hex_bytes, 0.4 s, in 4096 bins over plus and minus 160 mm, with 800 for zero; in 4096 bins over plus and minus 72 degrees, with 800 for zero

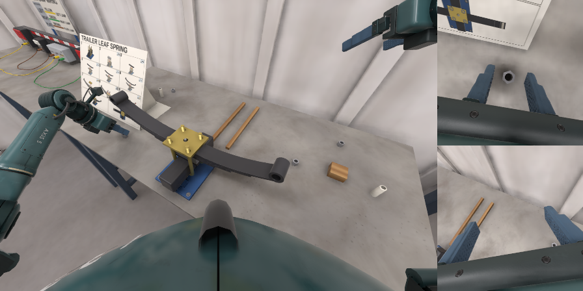R 348 132 433, -12 65 75, 99 2 14, 98. L -379 442 481, 27 87 42, 85 -1 -53, 46. Base. Head 0 48. Camera 483, 0 74 67, 100 0 0

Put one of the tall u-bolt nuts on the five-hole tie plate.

8008008008008008001C17837FD8E3800800800955800800800800800
